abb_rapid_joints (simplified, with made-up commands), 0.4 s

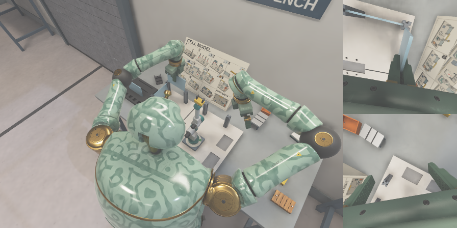R joints 139 42 -107 112 -119 123 -93, 483 -237 211, 12 -28 -95, -91 -41 1, 110. L joints 109 23 -81 69 136 -132 -12, 622 172 157, 1 6 -100, 97 -26 -1, 3. Torso joints 215. Base. Camera -62 -183 909, 49 29 -82, 43 -90 -7
T_ROB_R: MoveAbsJ [139.4,42.2,-107.4,112.1,-119.3,123.5,-93.0], v10, fine, tool0;
T_ROB_R: g_MoveTo 110.0;
T_ROB_L: MoveAbsJ [109.2,23.5,-80.7,68.7,135.7,-131.9,-11.7], v10, fine, tool0;
T_ROB_L: g_MoveTo 3.2;
Set_torso [215.3];
Set_base [0.0,0.0,0.0];

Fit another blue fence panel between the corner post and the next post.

T_ROB_R: MoveAbsJ [139.4,42.1,-107.4,112.0,-119.3,123.5,-93.0], v10, fine, tool0;
T_ROB_L: MoveAbsJ [107.9,24.2,-79.7,69.6,134.6,-130.3,-12.5], v20, fine, tool0;
T_ROB_L: g_MoveTo 0.0;
Set_base [0.1,0.0,0.0];
